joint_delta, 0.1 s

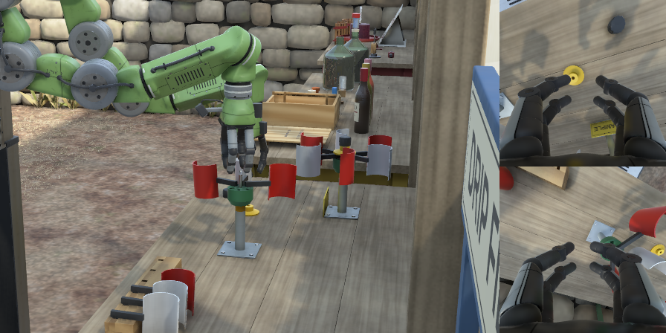R joints -14 9 55 47 122 145 22, 558 -78 230, -1 -1 -100, -41 91 0, 22, tips 18 -20 146, 18 19 146, -18 19 147, -18 -19 146. L joints 13 12 11 84 129 136 8, 510 293 111, 0 0 -100, 31 95 0, 37, tips 19 27 147, 18 -26 147, -18 -26 147, -18 26 146. Torso joints 827. Base. Camera 929 -1780 718, -19 94 -27, 98 20 1

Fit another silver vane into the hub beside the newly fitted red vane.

R551434522538495498480501t500499500i500500500m500499500r500500500 L500500500500500499500501t500500500i500500500m500499500r500500500 B500500500
